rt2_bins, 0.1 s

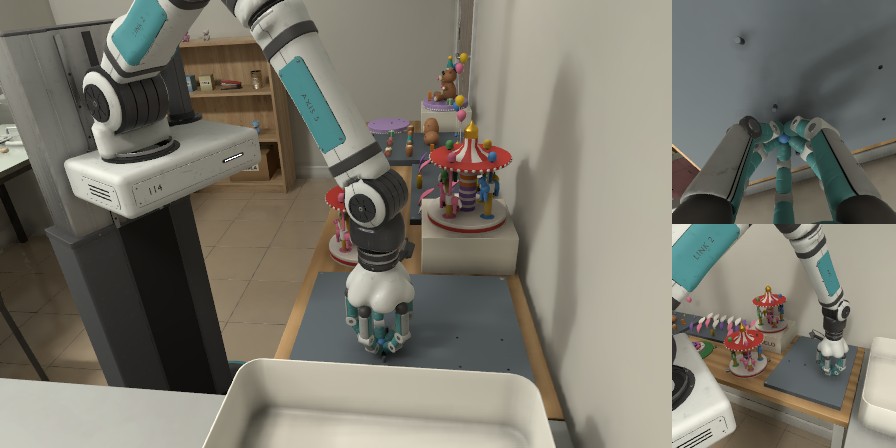R 583 32 15, 1 0 -100, 65 -76 1, 11, tips 0 -14 146, 13 -5 146, 8 11 146, -8 11 146, -13 -4 146. Base. Camera 908 -453 533, -56 68 -46, 79 61 -7

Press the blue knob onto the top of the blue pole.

0 127 129 135 128 128 128 255 128 128 128 128 128 128 128 128 128 128 128 128 128 128 128 128 128 128
